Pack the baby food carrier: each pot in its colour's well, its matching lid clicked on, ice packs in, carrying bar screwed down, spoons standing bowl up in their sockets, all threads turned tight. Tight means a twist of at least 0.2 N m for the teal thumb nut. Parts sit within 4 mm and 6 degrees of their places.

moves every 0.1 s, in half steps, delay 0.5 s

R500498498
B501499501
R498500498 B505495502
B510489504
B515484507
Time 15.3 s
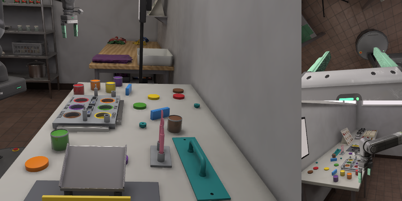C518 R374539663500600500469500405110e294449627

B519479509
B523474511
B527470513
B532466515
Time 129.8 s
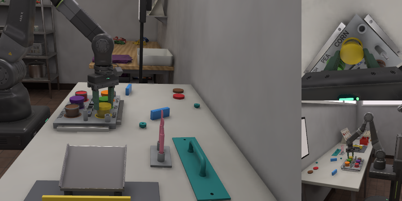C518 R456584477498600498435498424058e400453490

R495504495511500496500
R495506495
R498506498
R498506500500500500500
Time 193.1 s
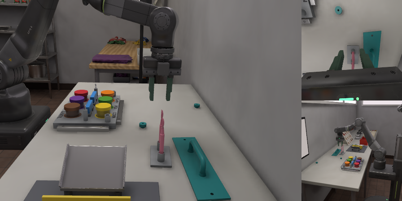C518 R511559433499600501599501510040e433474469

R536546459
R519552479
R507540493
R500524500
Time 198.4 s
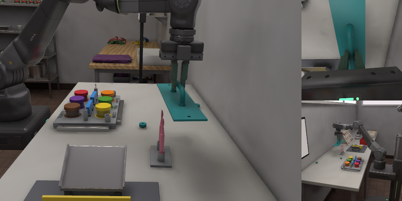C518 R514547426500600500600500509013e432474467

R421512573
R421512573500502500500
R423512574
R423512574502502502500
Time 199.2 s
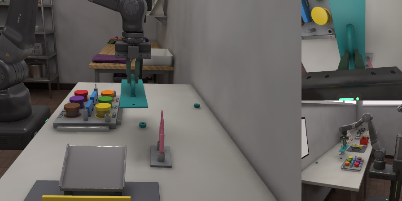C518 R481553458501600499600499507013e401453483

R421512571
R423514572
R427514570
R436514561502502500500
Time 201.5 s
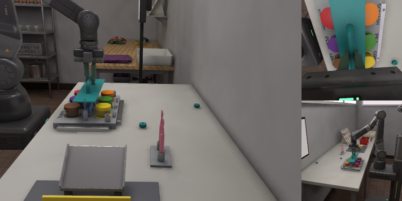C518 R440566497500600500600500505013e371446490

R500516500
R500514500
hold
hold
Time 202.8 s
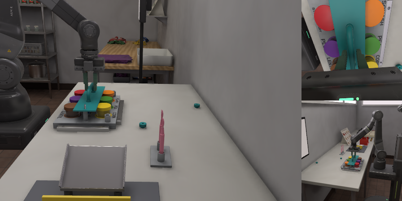C518 R440573497500600500600500505030e377447493

R511446492500494500520
R531440480500486500500
R555462468500478500500
R573498454500470500500
R584524448500464500500
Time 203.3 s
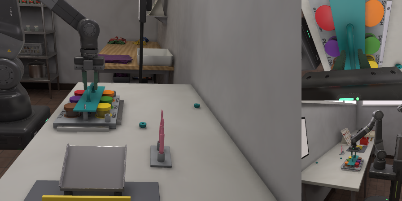C518 R440570497500600500600500505030e374447492

R588532448500464500500
R586532448500464500500
R584532448500464500500
R584532448500464498500
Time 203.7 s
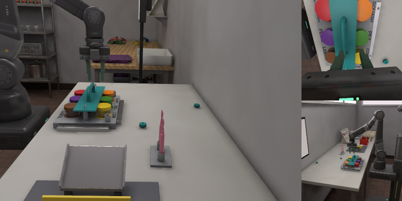C518 R451562491500600500598500521050e378447491

R584532448498464498500
R582536449498466498500
R575548454500468498500
R560558464500474500500
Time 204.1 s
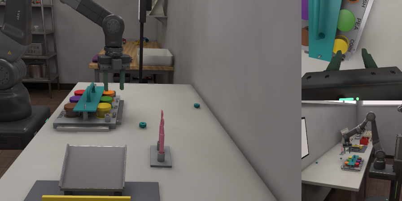C518 R470569479499600500588501547050e399453490

R538564477500484500500
R518556490498492498500
R505538497498496498500
R498520500
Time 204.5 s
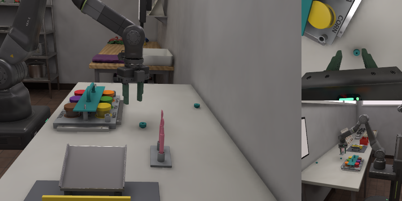C518 R488578468500600500573500569050e418462486

hold
hold
hold
hold
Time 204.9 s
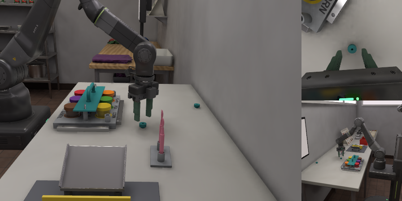C518 R494590465500600500567500575050e428469484

hold
R498498502
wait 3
R498512502
R500526502
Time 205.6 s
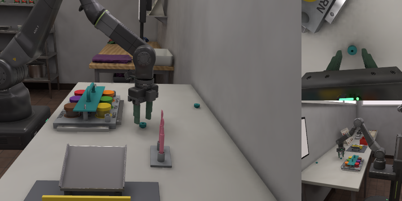C518 R494591465500600500567500575050e429469484

R500528502
R500520500
R498510500
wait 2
R498498502500500500473
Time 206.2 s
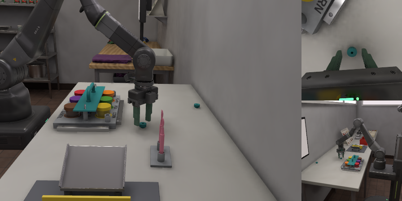C518 R494595465500600500567500574050e431471484

hold
hold
hold
hold
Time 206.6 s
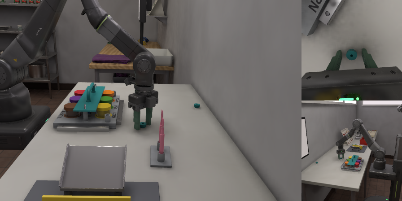C518 R494597465500600500567500574050e432472484

hold
hold
hold
R498478500
R494456499
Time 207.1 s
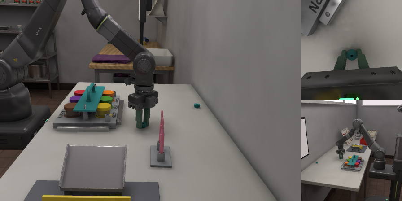C518 R494597465500600500567500575026e432472484

R482432499500498498500
R468416499500496500500
R448418498500492500500
R430432498500490500500
R413448499500488500500
R405460498500486500500
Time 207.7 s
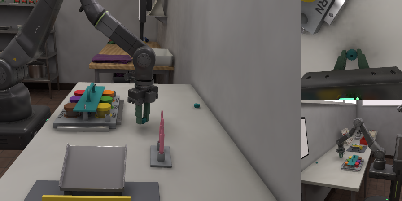C518 R492588465500600500566500575026e426467484

R401468498500486502500
R401470498500486502500
R401472498500486500500
R403474498500488500500
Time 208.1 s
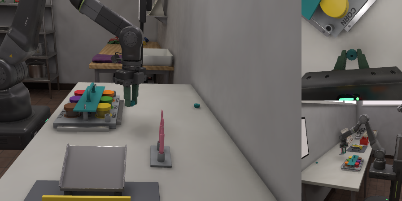C518 R478573464501600500561500579026e408456485

R415480498500488502500
R434488498500490502500
R460504498
R482514499
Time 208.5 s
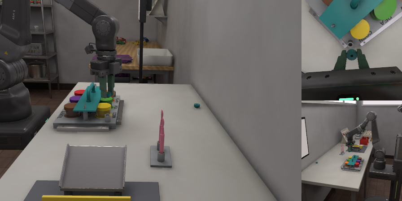C518 R457567464501600500552500586026e388449486

R496512499500498502500
hold
hold
R500500502
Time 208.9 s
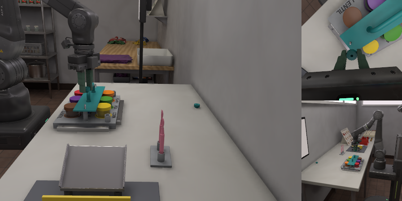C518 R442564464501600500546500589026e374447486

R500502502
R500514500
R500526500
R500534500
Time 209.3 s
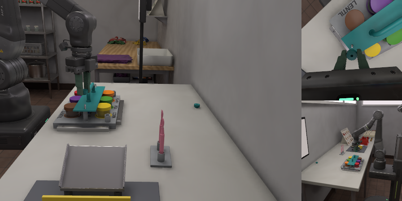C518 R441566463500600500545500589026e375447486

R502534500502500498500
R500528500
R498520500
R498514500
R500512500
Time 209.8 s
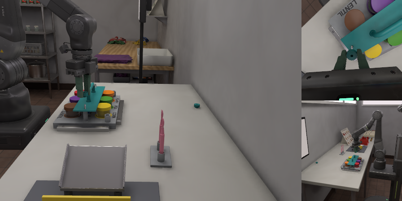C518 R441570464500600500545501589026e380448486

R500514500
R500512502
R500506502
hold
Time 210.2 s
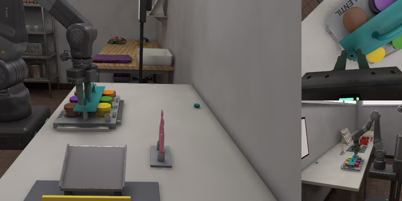C518 R441576463500600501545499589026e384448485

hold
R500502500500546500500
R500502500500592500500
R500502500500606500500
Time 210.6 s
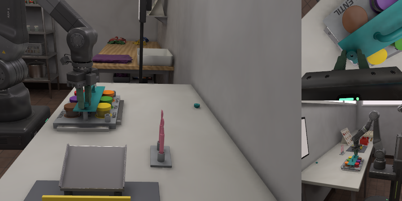C518 R442578463500600501545499589026e386449485

R498502500500608500500
R498502500500608500500
R498502500500608500500
R498502500500608502500
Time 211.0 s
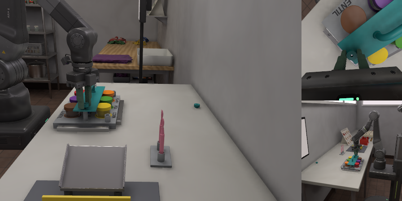C518 R442578464500600501565499576026e386449485

R496502499500608502500
R496502499500608500500
R496502499500608500500
R496502499500608500500
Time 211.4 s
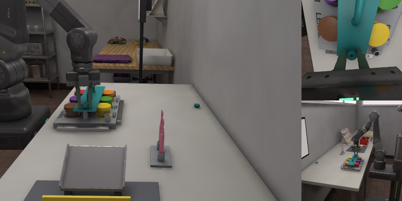C518 R442578464501600500600499506026e386449485

R496502499500610502500
R494502501500610502500
R494502501500608500500
R494502501502608500500
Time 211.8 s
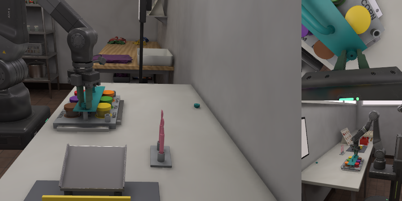C518 R442579464501600500573499432026e386449485

R494502501502608500500
R494502501500608502500
R495500503500608502500
R495500503502608500500
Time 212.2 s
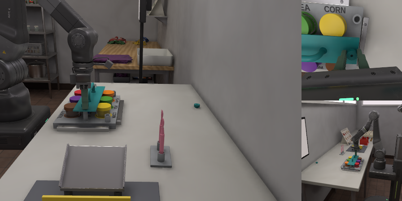C518 R442579463500600499500499400026e387449485

R495500503502608500500
R495500503500608500500
R495500503500608500500
R497500504502608500500
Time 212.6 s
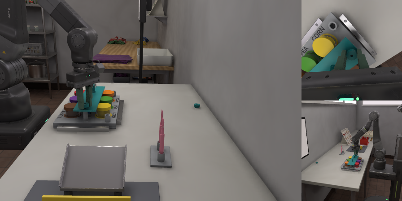C518 R442579463500600499428500431026e387449485

R497500504502608500500
R497500504500610500500
R497500504500610500500
R497500504500608500500
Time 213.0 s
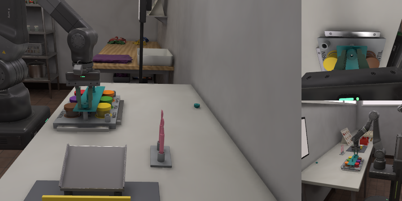C518 R442579463500600499400500505026e387449485

R497500504500600500500
R500500502500562500500
R500500502500524500500
hold
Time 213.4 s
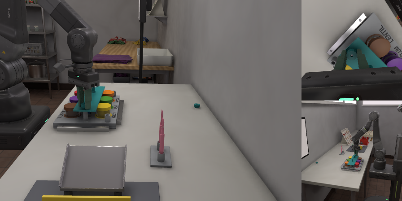C518 R442579463500600500435500576026e387449485

hold
R500500502500500500507
hold
hold
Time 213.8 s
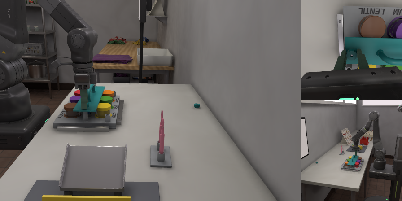C518 R442579463500600500487500599026e387449485

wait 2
R498500502
hold
R500498500
R500496498500492500500
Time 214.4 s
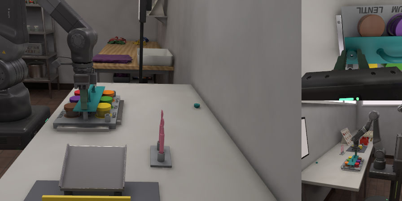C518 R442579463500600500488500599033e387449485

R500498500500456500500
R500498500500418500500
R500500500500402500500
R500500500500400500500
R498500500500398500500
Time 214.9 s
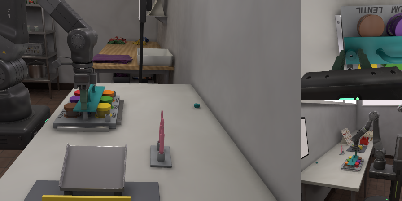C518 R442579463500600500488500599033e387449485

R498498500500398500500
R498498500502400500500
R500500502502398500500
R500500502500398500500
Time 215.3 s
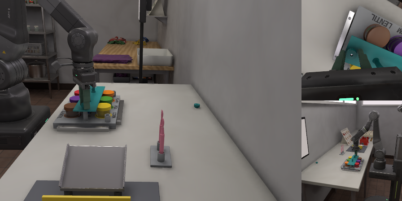C518 R442579463500600500434500575033e387449485

R500500500500398500500
R498500500500398500500
R498500500500400500500
R500498500500400500500
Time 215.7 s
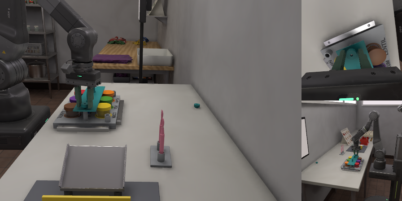C518 R442578463500600500400500507033e387449485

R500498500500398500500
R498500500500398500500
R498500502500398500500
R500500502500398500500
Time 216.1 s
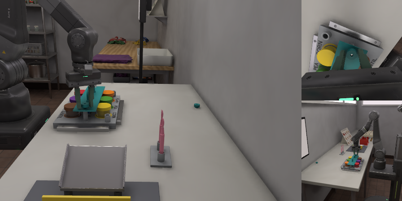C518 R442579463500600500424500435033e387449485

R500498500500398500500
R500498500500400500500
R498500500500400500500
R498500500500398500500
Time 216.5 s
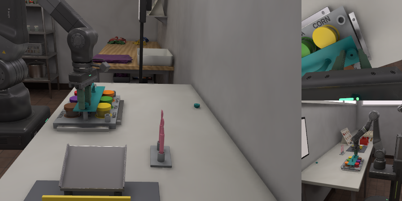C518 R442579463500600500491500400033e387449485

R500500500500398500500
R500500500500398500500
R500500502500398500500
R498498502500398500500
